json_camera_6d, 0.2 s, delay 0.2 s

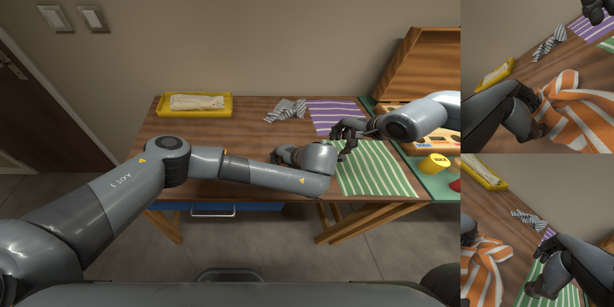R 363 -31 588, 1 61 79, -1 -79 61, 50, tips 17 14 124, 27 79 125, 6 80 124, -16 80 121. L 199 47 643, 0 61 79, 31 75 -58, 30, tips 16 -23 123, 26 -71 124, 6 -70 124, -15 -70 121. Base. Head 0 52. Camera 1416, 0 -62 -79
{"right": {"position": [0.363, -0.031, 0.588], "rotation": [-1.000, 0.015, 0.002, -0.011, -0.793, 0.609], "gripper": 0.050, "thumb": [0.017, 0.014, 0.124], "index": [0.027, 0.079, 0.125], "middle": [0.006, 0.080, 0.124], "ring": [-0.016, 0.080, 0.121]}, "left": {"position": [0.199, 0.047, 0.643], "rotation": [0.951, -0.247, 0.189, 0.311, 0.752, -0.581], "gripper": 0.030, "thumb": [0.016, -0.023, 0.123], "index": [0.026, -0.071, 0.124], "middle": [0.006, -0.070, 0.124], "ring": [-0.015, -0.070, 0.121]}, "base": [0.000, 0.000, 0.000], "head": [0.002, 0.907]}

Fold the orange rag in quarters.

{"right": {"position": [0.363, -0.031, 0.587], "rotation": [-1.000, 0.015, 0.002, -0.011, -0.793, 0.610], "gripper": 0.050, "thumb": [0.017, 0.013, 0.124], "index": [0.027, 0.080, 0.125], "middle": [0.006, 0.080, 0.124], "ring": [-0.015, 0.080, 0.121]}, "left": {"position": [0.199, 0.047, 0.643], "rotation": [0.951, -0.246, 0.189, 0.310, 0.752, -0.581], "gripper": 0.019, "thumb": [0.016, -0.028, 0.123], "index": [0.025, -0.064, 0.124], "middle": [0.006, -0.062, 0.124], "ring": [-0.014, -0.062, 0.121]}, "base": [0.000, 0.000, 0.000], "head": [0.004, 0.906]}
